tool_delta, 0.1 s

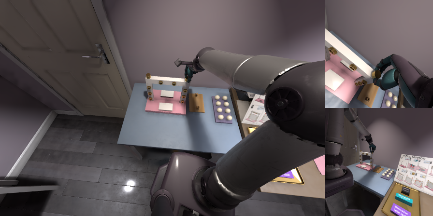R 148 485 505, 0 100 -1, -3 1 100, 18, tips 15 29 124, 24 63 126, 6 61 125, -10 43 56, -22 41 51. Base. Camera 745, 0 85 53, 100 0 0

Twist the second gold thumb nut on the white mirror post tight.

R504501501499500537485t507518495i499491497m500494498r500500500l500500500 B500500500
